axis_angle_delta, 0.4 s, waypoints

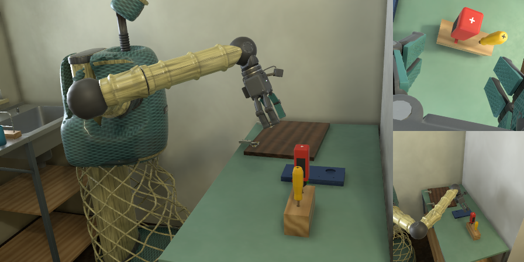R 694 -513 303, 38 -18 -91, -20 -97 11, 86. Base. Camera 719 -1739 702, -21 92 -32, 98 18 -9

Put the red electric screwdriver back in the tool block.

done
